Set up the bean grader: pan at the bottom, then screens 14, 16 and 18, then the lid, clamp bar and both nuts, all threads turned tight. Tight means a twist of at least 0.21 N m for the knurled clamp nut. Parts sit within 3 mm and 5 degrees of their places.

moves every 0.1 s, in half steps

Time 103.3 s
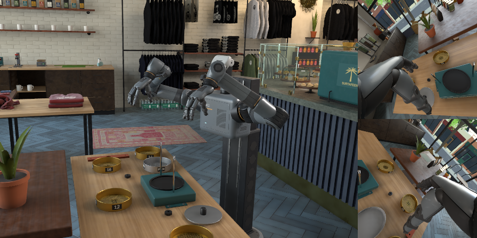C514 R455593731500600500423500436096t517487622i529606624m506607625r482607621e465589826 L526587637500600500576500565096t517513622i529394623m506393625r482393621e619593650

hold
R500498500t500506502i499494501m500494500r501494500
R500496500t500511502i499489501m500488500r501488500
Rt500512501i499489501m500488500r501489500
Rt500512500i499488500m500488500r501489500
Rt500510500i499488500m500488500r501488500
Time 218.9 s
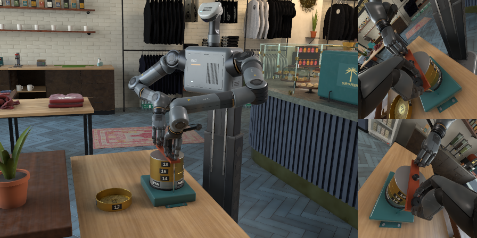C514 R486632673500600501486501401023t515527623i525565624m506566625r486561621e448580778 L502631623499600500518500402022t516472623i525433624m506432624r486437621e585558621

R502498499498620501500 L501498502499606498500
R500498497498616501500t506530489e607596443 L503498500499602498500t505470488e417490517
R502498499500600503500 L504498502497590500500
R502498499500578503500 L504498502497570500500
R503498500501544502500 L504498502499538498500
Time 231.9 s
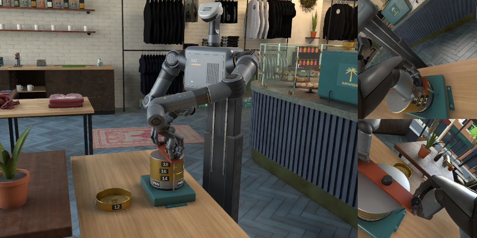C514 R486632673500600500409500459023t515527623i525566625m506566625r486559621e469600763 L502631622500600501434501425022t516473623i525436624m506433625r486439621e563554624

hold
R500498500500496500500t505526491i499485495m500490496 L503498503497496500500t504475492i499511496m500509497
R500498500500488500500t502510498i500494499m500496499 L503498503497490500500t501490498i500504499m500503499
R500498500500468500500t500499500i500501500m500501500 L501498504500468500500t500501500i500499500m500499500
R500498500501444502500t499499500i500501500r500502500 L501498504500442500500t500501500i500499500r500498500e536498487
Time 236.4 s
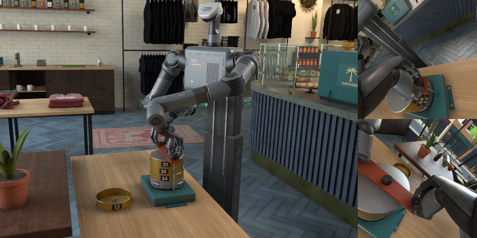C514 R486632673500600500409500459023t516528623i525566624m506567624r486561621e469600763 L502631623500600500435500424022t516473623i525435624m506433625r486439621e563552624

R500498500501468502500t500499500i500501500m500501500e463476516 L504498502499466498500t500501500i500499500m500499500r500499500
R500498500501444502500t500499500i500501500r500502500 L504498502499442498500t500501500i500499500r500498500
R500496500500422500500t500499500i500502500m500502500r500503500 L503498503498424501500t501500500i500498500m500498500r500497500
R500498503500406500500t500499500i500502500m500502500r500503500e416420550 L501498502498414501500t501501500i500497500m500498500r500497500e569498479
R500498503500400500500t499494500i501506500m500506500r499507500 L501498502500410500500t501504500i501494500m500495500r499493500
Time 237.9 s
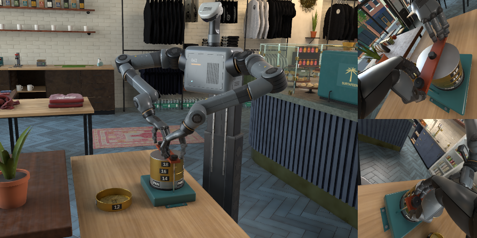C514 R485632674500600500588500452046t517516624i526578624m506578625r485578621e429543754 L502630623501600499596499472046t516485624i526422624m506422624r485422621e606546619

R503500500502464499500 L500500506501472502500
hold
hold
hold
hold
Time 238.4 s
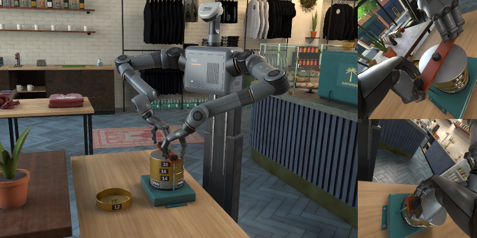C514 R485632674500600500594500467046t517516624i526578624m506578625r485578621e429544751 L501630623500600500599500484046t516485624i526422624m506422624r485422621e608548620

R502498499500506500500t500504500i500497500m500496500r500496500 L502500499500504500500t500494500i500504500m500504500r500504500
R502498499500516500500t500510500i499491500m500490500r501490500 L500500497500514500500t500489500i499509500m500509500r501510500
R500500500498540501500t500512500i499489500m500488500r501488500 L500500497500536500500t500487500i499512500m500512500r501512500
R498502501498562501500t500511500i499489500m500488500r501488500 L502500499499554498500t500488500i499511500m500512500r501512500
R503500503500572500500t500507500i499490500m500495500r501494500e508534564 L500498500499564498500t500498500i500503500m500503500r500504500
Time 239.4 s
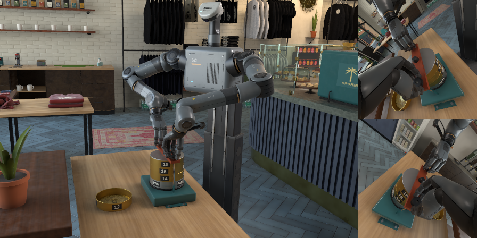C514 R485632674500600501515501401023t515527623i525566624m506567624r486562621e438565774 L502631623500600500543500409023t516471623i525433624m506431624r486435621e590552619

R502498499497620500500 L500498503499606498500
R500498497498622501500r500499500 L501498502499608498500
R500498497500620503500e600612447 L501498502499606498500e408492519
R500498497500606503500 L503498503499594498500
R500498497500586503500 L504498502499578498500e444488515
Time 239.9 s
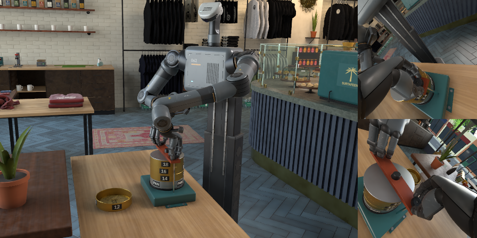C514 R486632673501600500421500439023t515527623i525566624m506566624r486561621e462595767 L502631623499600500452500413022t516472623i525434624m506432624r486438621e566552623

R502496499501554502500 L504498502499548498500
Rt507531488
R500498500
hold
Rt506527491i499485496m500491497 Lt504473490i499513496m500508497
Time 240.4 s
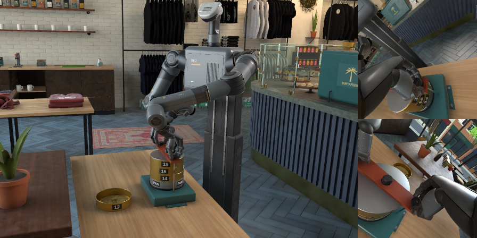C514 R486632673500600500409500459023t515527623i525566624m506566624r486561621e469600763 L502631623499600501434500425022t516472623i525434624m506433624r486438621e563551624

R500498500500498500500t502512497i499494498m500496499 L504498502499498498500t501488497i500506499m500503499
R500498500500492500500t499500500i500500499m500501500 L504498502499492498500t500501500i500499500m500499500
R500498500500474500500t500499500i500501500m500501500r500501500 L504498502499472498500t500501500i500499500r500499500
R503496500498450501500t500499500i500501500m500502500r500503500e448466529 L504498502497448500500t500501500i500498500m500498500r500497500
R501496502500426500500t500499499i500502500m500502499r500504500 L504498502497428500500t501500500i500498500m500497500r500496500
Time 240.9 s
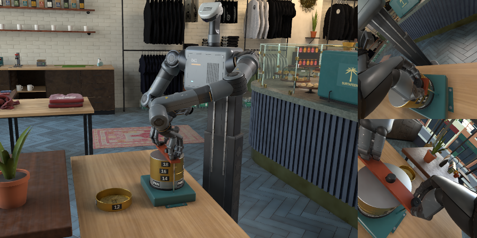C514 R486632673500600500419500442027t515524623i525568624m506568625r486562621e463596766 L502630623500600500451500413028t515476624i525433624m506431625r486436621e566551623

R500498503500410500500t500496500i500504500m500504500r499506500 L501498502500416500500t501503500i500495500m500495500r499494500e565496480
R500498503500402500500t501490500i501510500m500509500r499513500 L498498501500410500500t501510499i501490500m500491500r499489500
R500500503500398500500t501490500i501508500r499513500e418396531 L498500501500410500500t501510499m500493500r499489500
R500500503500398500500t501495500 L500500500500410500500t501506500m500496500r499492500
R498498501502400499500 L502500499500410500500t500501500e580484491
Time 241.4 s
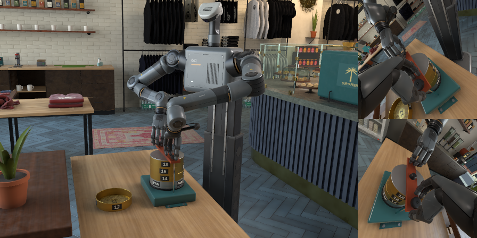C514 R486632673499600500485500401046t516515623i526577624m506577625r485576621e442572775 L502630623501600500520499402046t517485623i526423624m506422625r485424621e585550619

R498498501502402499500 L502500499500412503500
R497498500500406497500 L502502499500416503500
R497500500500414497500 L500502500500422500500t500499500
R497500500502420499500 L500500500500430500500
R496502501502422499500 L500500500500434503500
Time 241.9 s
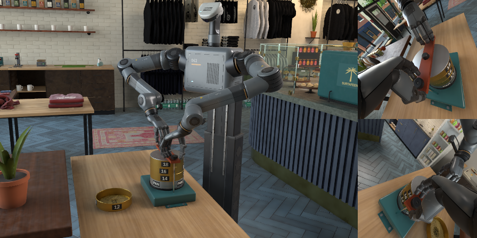C514 R485632674499600500565500424046t516515623i526577624m506578625r485578621e430548762 L502630623501600500583499444046t517485623i526422624m506422625r485422621e601544618

R497500500502428499500 L498500501500440503500
R502500499502436499500 L498500504501448502500
R503500500502460499500 L500500506501468502500e518510505
R503498500
hold
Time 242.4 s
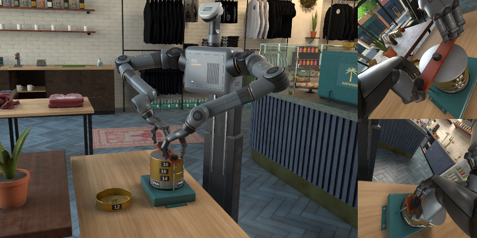C514 R485632673500600500594500467046t516515623i526577624m506578625r485578621e429544751 L502630623500600500599500485046t517485623i526422624m506422625r485422621e607545619

hold
R500500500500506500500t501504500i500498500m500497500r500497500 L500500500498506501500t500497500i500502500m500503500r500503500
R500502500500516500500t501509500i499492500m500491500r501491500 L502502499498514501500t500492500i499508500m500508500r501509500
R501502502500538500500t500512500i499489500m500488500r501488500 L503502497499534498500t500488500i499511500m500512500r501513500
R501502502500560500500t500511500i499489500m500488500r501487500 L500500497499552498500t500489500i499511500m500512500r501513500
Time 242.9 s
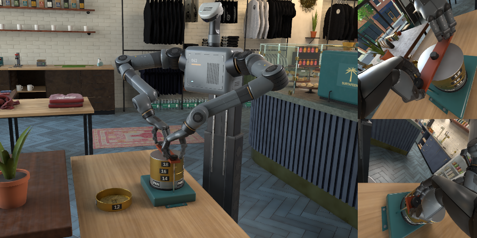C514 R485632673500600501589501454031t517523623i526570624m506570625r485570621e429544754 L502631623500600499596500472032t517478623i526429625m506429625r485430621e604542618

R501500502498572501500t500510500i499489500r501494500e507526560 L497498500499564498500t500490500i499511500m500506500r501506499e468508496
R501498502497574500500t501502499i500499500m500499499r500497500e519558571 L500498503499568498500t500499500i500502500m500502499r500503499
R501500502499578498500t502514495i499493497m500495497 L504498502500570500500t501486496i499507498m500504498
R503502500500590500500t504526491i499487495m500492496 L503500500502580499500t503474491i499513495m500507497
R503500500498604501500t504529489i499484494m500490496 L501500502502592499500t504471489i499517494m500510496e426526504
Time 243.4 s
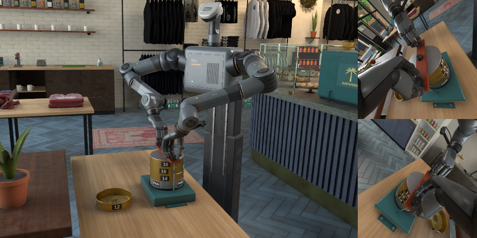C514 R485632674500600501537501407024t516527623i525566624m506567625r486563621e435559771 L502631623500600499560499420023t516472623i525432625m506432625r486437621e593547618

R502498499498614501500t505530489i499483494m500488496r500499500 L501498502500602500500t504470488i498519493m500513495
R500498497498618501500r500497500 L503498503500606500500r500503500e407510512
R500498497498620501500 L504498502499606498500m500513496
R500498497498620501500 L503498500499606498500t506469488i499518495
R499498498498610501500 L503498500499596498500e426498522
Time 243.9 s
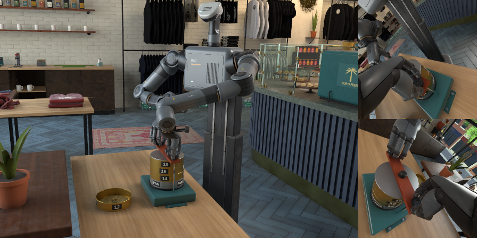C514 R486632673501600500436501424023t516527623i525566624m506566625r486560621e457590771 L502631623499600500468500405022t515473623i525434624m506433625r486440621e570551622

R500496500500590503500 L504498499499580498500
R502496499500556503500 L504498499497550497500
R500498500501524502500 L506498500496522498500
R500498500501506502500
hold
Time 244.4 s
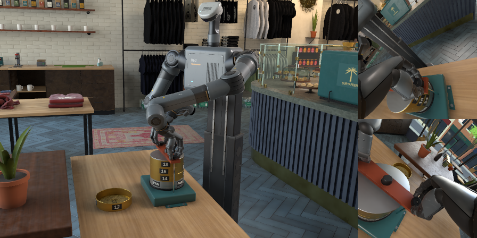C514 R486632673500600500409500459023t516527623i525566624m506566625r486560621e470600763 L502631623500600500434500425022t515473623i525435625m506434625r486440621e562550624

Rt505527491i499485496m500490497 Lt506471490i499515495m500510496
R500496500500498500500t502513497i499493499m500495499 L504498499499496498500t502486496i499507498m500504498
R500496500500492500500t500499500i500501500m500500499 L504498499499492498500t500501500i500499500m500499500
R501498502500474500500m500501500r500501500 L506498500498474501500r500499500
R501498502501452502500t500499500i500502500m500502500r500502500e450468528 L504498499498450501500t501501500i500498500m500498500r500498500
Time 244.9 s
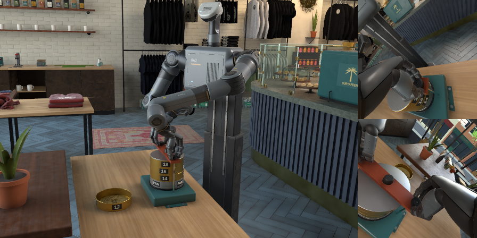C514 R486632673500600500413500451026t516525623i525567624m506568625r486560621e467598765 L502630623500600500441500420027t515476624i525434625m506433625r486440621e564550624

R501498502501430502500t500499500i500502500m500502500r500503500 L503498500499428498500t501500500i500498500m500498500r500497500e546496483
R501498502500412500500t500497500i500504500m500504500r500505500 L500498500499416498500t501502500i500496500m500496500r500495500
R500498503500402500500t500490499i501510500m500509499r499513500 L500498500498410501500t502507500i501492500m500492500r499490500
R500498503500398500500t500490500r499511500e417398535 L501500502498408501500t501508500i501490500m500491500r499489500e582492482
R500498503499398498500t500494500i500505500r499511500 L502500499500408500500r499488500
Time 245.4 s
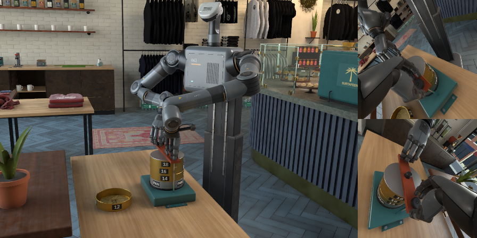C514 R486632673499600501474500403044t516516623i526577625m506576624r485572621e447579775 L502630624500600499510499401041t516483624i526425625m506424625r485430621e580550619

R500498503500400497500m500502500 L500500497500408500500t500502500i500497500
R498500501502402499500t500501500 L500500497498410501500m500499499e580478494
R497500500500404500500 L502500499500414503500m500500499
R494498500502410499500 L500500500500420503500
R496498498502418499500 L500502500498428501500t501500500
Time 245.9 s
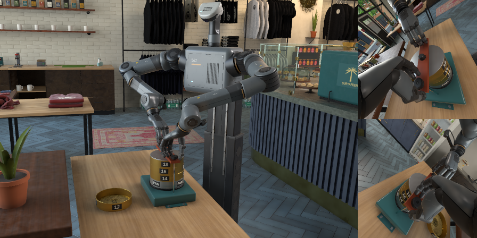C514 R485632674499600500559501419046t516515623i526578625m506578624r485578621e432552766 L502630623501600499578499437046t516485624i526422625m506422624r485422621e598544618

R497500500502424499500 L500500500500434503500
R498502501502428499500 L498498501501438502500
R502500499502434499500 L498498504501444502500
R503498500502458499500 L500500506500466503500e521510506
R503498500
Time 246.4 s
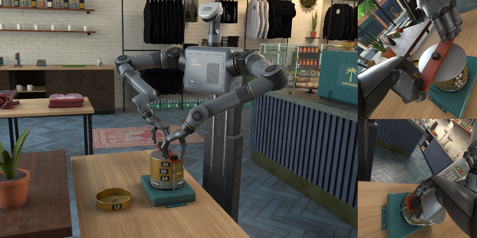C514 R485632673500600500594500465046t516516623i526578625m506578624r485578621e429544752 L502631623501600499599499483046t517485624i526422625m506422624r485422621e605543619

L498498501501498502500
L500500503
hold
Rt500502500i500498500m500498500r500497500 Lt500497500i500503500m500502500r500502500
R502500499500504500500t500508500i499493500m500493500r501492500 L502500499500506500500t500492500i499508500m500508500r501507500
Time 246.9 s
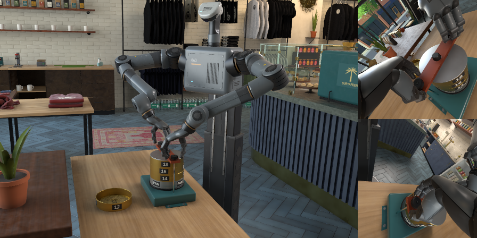C514 R485632674500600500594500466045t516516623i526577625m506578624r485578621e429544751 L501630623500600500599500484045t517484624i526423625m506422624r485422621e606543619

R500500500500512500500t500512500i499488500m500488500r501487500 L502500499500512500500t500488500i499513500m500512500r501511500
R498502501500532500500t500511500i499488500m500488500r501487499 L500500497500528500500t500488500i499513500m500512500r501511500
R498502501500554500500t500510500i499489500m500488500r501494499 L500500497499546498500t500489500i499507500m500511500r501511500
R501500502500566500500t501499500i500499500m500500499r500497500 L502500499499558498500t500498499i500504498m500500499r501506500e473508497
R501500502499572498500t502511497i500494498m500498498e517554571 L503500500499566498500t501486495i499511496m500502498
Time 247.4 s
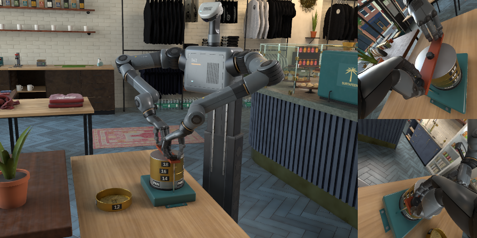C514 R485632674500600501576501435025t516525624i525567626m506567626r486564621e430545758 L501630623500600499589499454025t517474625i525433626m506433626r486438621e599539617

R500502500499576498500t504523492i499487495m500493496 L503502500500568500500t502474490i499517494m500506496
R500500500498584501500t504530489i499484494m500490497 L501500502500576500500t503471488i498520493m500509496
R502500499498598501500m500490496 L501498502500588500500t503470489i498521493m500511497e432524501
R500500497498608501500t504529489i498482494m500488496r500497500 L500498500502596499500t504471489r500502500
R499498496498616501500 L500498500502602499500
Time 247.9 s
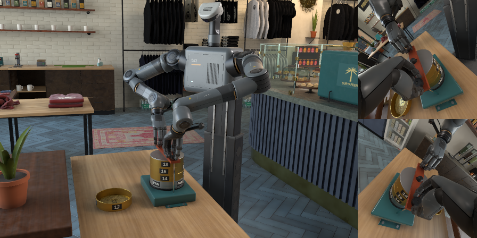C514 R486632674500600501504501400022t515528623i525566624m506568624r486562621e440569775 L502631623500600500533500406023t515472623i525434625m506432625r486439621e585547618

R499498496498618501500 L500498500499604498500t506470488e408510516
R497498497498622501500 L503498500497606500500
R497498497498614501500 L503498500499600498500
R499498498501596502500e588574442 L503498500499586498500e438498520
R500498500501570502500t506531488 L503498500499564498500
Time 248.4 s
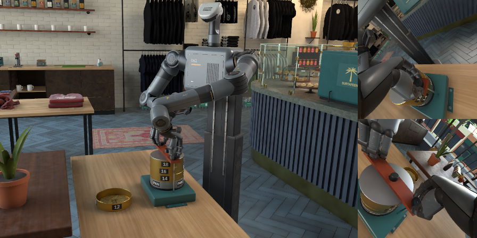C514 R486632673501600500416501446022t515527623i525565624m506567624r486560621e465597766 L502631623499600501446500416023t515473623i525435625m506433625r486440621e564550623

R498498501501536502500 L503498500499532498500
hold
Lt507469488i499518494
L504498502497500500500
hold
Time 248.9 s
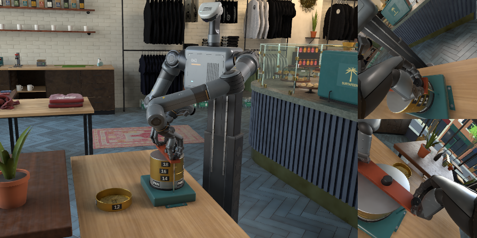C514 R486632673501600500409500460022t516527623i525565624m506567625r486560621e469600763 L502631623500600501434500425023t516473623i525435625m506433625r486440621e562549624

hold
R501498502501496502500t503519494i499489497m500493498 L506498500499496498500t504480494i499511497m500506498
R501498502501488502500t500503500i500498500m500499500 L504498502499488498500t501497500i500502500m500501500
R500498503500466500500t500499500i500501500m500501500r500501500 L504498502497466500500t500501500i500499500m500499500r500499500
R500498503500444500500t500499500i500501500m500501500r500502500 L504498502497442500500t500501500i500498500m500498500r500498500
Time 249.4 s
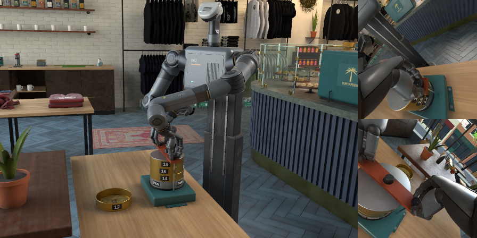C514 R486632673500600500411500454025t516526624i525566625m506567625r486560621e466598765 L502631623500600500439500421025t515475624i525435625m506433625r486440621e564550623

R501498502500422500500t500499499i500502499m500502499r500503500e425440545 L503498500498424501500t501501500i500498500m500498500r500497500e552496481
R501498502500406500500t499498500i500502500m500503500r500503500 L501498502500414500500i500497500m500497500r500497500
R500498503500400500500t499493500i501507500m500507500r499510500e413404544 L500500500500410500500t501505500i501493500m500493500r499490500
R500498503500398500500t500490500i501510500m500509500r499512500 L498500501500408500500t501508500i501489500m500490500r499489500
R500498503500398500500t501493500r499511500 L500500500501408502500m500493500r499489500e582484487
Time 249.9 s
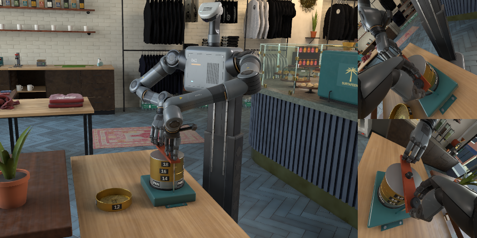C514 R486632673499600500479500402040t516518624i526574625m506575625r485570621e446577775 L502630623501600499516499401039t516481624i526427625m506425625r485430621e581549619

R501498502500398497500i500504500m500503500r499508500 L500500500500410503500r499492500
R500500503500402497500 L502500499498412501500t500501500
R498500501499406498500 L500500500500416500500
R497498500500412500500t500501500 L499500498501424502500e547466499
R496498498502418499500 L499500498500430503500
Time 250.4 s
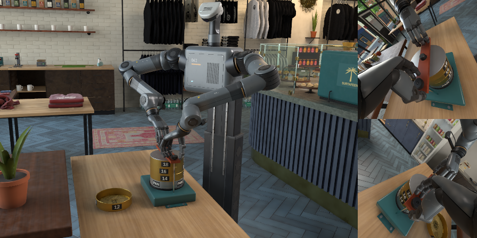C514 R486632674499600500556500417047t517515623i526578625m506578625r485578621e431551765 L502630623501600500577499436047t517485624i526422625m506421625r485422621e598542617

R496500498502424499500 L500500500498436501500
R500500500502428499500 L500502503501440502500
R501498502502440499500 L500500506501452502500
R503498500500466497500 L501500507500472503500
hold
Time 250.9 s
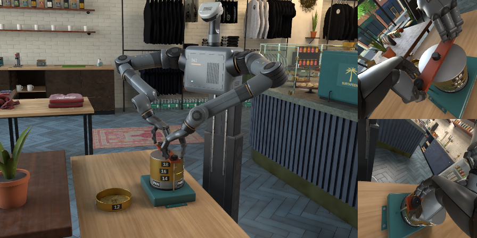C514 R485632674500600500594500465046t517516623i526578625m506578625r485578621e429544752 L501631623501600500598499483047t517485624i526422625m506421625r485422621e604540618

hold
hold
hold
R500498500501506502500t500501500i500499500m500499500r500499500 L502500499500506500500t500498500i500502500m500502500r500501500
R502498499501514502500t500507500i499493500m500493500r501493500 L502500499502514499500t500492500i499508500m500508500r501506500
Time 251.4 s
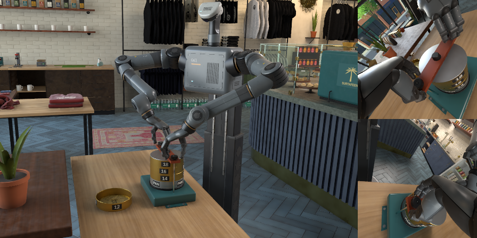C514 R485632674500600500594500466046t517516623i526578625m506578625r485578621e429544751 L501631623500600499599500484047t517485624i526422625m506421625r485422621e604540618

R500500500498532501500t500512500i499488500m500488500r501488500 L500500497500530500500t500487500i499513500m500513500r501512500
R498502501498550501500t500511500i499488500m500488500r501488500 L500498497500544500500t500488500i499514500m500513500r501512500e471478494
R501500502500562500500t500510500i499488500m500488500r501488500 L499498498500554500500t500489499i499508499r501512500e483518499
R503500500499570498500t500502500i500498500m500499500r500494500e514550568 L500500503500564500500t501496498m500502498r501506500e487552503
R501500502499576498500t501510497i499493497m500497497 L504500502500568500500t502483494i499512496m500503497r500502500
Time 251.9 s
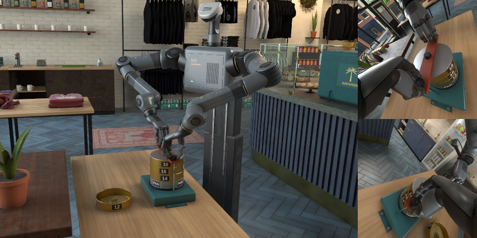C514 R485632673500600501568501427025t516525624i525567626m506566626r486561621e430548762 L501631623500600500583500444025t517474624i525432626m506433626r486438621e598541617

R501502502500584500500t503523492i499488495m500494496 L504500502500576500500t503472490i499518494m500507496
R503500500498598501500t504531488i499483494m500490496 L501498502500588500500t503471489i499519493m500509496
R502498499497612503500t505529489 L501498502500598500500t504470489i498520493m500512496r500502500
R500498497497618503500t506530489i498481494m500489496r500498500 L501498502499604498500e409516511
R500498497498620501500m500488496 L503498500499606498500
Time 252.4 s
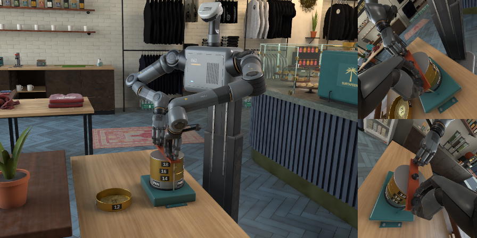C514 R486632673500600501482501402023t516527623i525566624m506567624r486561621e444575775 L502631623499600500515500401023t516473623i525434625m506433625r486439621e581550619

R499498496498620501500 L503498500499608498500t505469488e409502521
R500498497498614501500m500489496 L503498500499602498500e418490521
R502498499498596501500 L504498499499586498500e434484518
R502498499501570502500 L504498499499562498500
R502498499501536502500 L506498500497532500500
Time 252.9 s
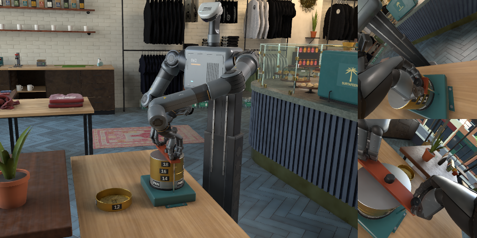C514 R486632673501600499413500450022t516527623i525565625m506566625r486559621e467599764 L502631623500600501441501419023t516473623i525434625m506434625r486440621e562549624

R500498500501512502500 L506498500497510500500
hold
hold
R500498500500496500500t503519494i499489497m500494498 L506498500499496498500t503480494i499511497m500506498
R500498500500488500500t501503500i500498500m500499500 L506498500499488498500t500497500i500502500m500501500
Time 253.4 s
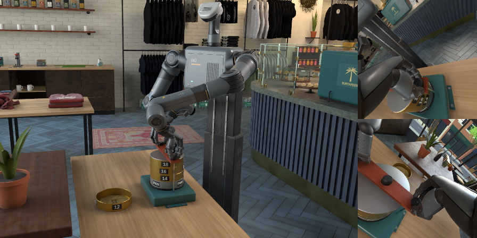C514 R486632673500600500409500459023t516527623i525565625m506566625r486559621e469600763 L502631623500600501434500424023t516473623i525435625m506434625r486440621e562549624

R500496500501468502500t500499500i500501500m500501500r500501500 L506496500499466498500t500501500i500499500m500499500r500499500
R501496502501446502500t500499500i500501500m500502500r500502500 L504496502497444500500t500501500i500498500m500498500r500498500
R501498502501422502500t500499500i500502500m500502500r500503500 L503498500497426500500t501500500i500498500m500498500r500497500e552494481
R501498502500406500500t500499500i500503500m500502500r500503500 L503498500500414500500t501500500i500497500m500497500r500497500
R500498503500400500500t500494500i501507500m500507500r499510500e413404544 L500500500500408500500t501505500i501493500m500493500r499490500
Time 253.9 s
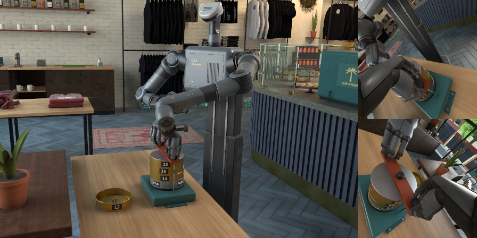C514 R486632673499600500445500417029t516523624i525568625m506569625r486562621e455588772 L502630623500600500482500402029t515477624i525432625m506431625r486437621e572549620

R498500504500398500500t500489499i501510499m500510499r499512500 L500500500499408498500t502510499i501490500m500490500r499489500
R498500504502398499500t500492500i501507500m500507500r499510500 L500500500500408500500t501508500m500493500r499489500e580480486
R500500503502398499500t500497500r499509500 L502500499500408500500t501503500r499492500
R498500501502402499500i500501500m500501500 L500500497500412500500
R497498500499406498500 L502502499498416501500t500499500
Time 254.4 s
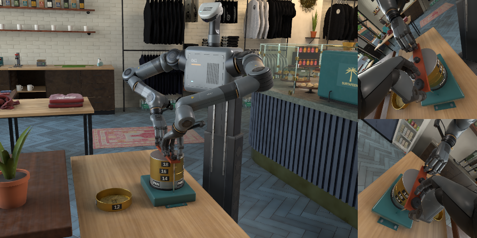C514 R486632674499600501526501403047t516515624i526578625m506578625r485577621e436561772 L502630623501600500554500416047t517485624i526422625m506422625r485423621e592544617

R496498498499414498500 L502502499498422501500
R494500500502418499500 L500500500500430503500e537460500
R496500501503424500500 L500500500500436503500
R499500498502430499500 L498500501501442502500
R503500500502442499500 L500498506501452502500
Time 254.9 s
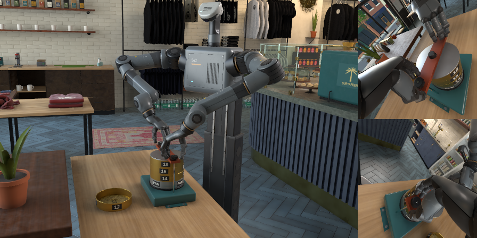C514 R485632674499600500588501452046t516515624i526578625m506578625r485579621e429544755 L501631623501600500596499472046t517485624i526422625m506422625r485422621e601536617

R503498500502466499500 L501498507501472502500
R501498502502488499500 L501498504500490503500
hold
L498500501500500500500
L500502500
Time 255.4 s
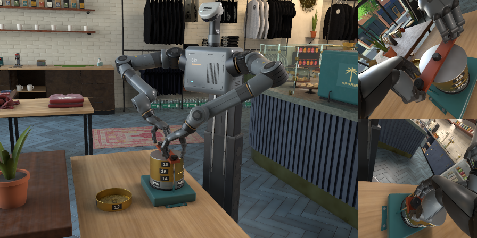C514 R485632674500600500594500466046t516515624i526578625m506578625r485579621e429545752 L501630623500600500599500484046t517485624i526422625m506422625r485422621e604539618

hold
R502500499
Rt500501500r500499500 Lt500499500i500501500m500501500r500501500
R500500500500504500500t500507500i499494500m500494500r501493500 L500498500500504500500t500493500i499507500m500507500r501506500
R500500500500508500500t500512500i499488500m500488500r501488500 L500498500500508500500t500488500i499512500m500512500r501512500
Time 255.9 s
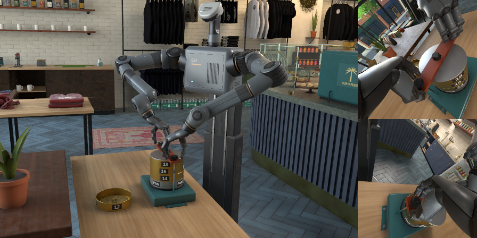C514 R485632673500600500594500465043t516517624i526576625m506577625r485577622e429545752 L502630623500600500599500483043t517483624i526424625m506424625r485424621e603539618

R500500500498522501500t500512500i499488500m500488500r501487499 L500500500500522500500t500488500i499513500m500513500r501512500
R500500500498540501500t500511500i499488500m500488500r501488499 L500500497500536500500t500489500i499510500m500512500r501512500
R501502502500552500500t500498500i500499500m500498500r501494500 L502500499497548500500t500499499i500504499m500502499r501506500e476500497
R501502502500562500500t502512497i500493498m500498499 L503500500499560498500t501487496i499509497m500504497e494548502
R501502502500570500500t504524492i499487495m500494497 L503502500500568500500t502474490i499515494m500507495
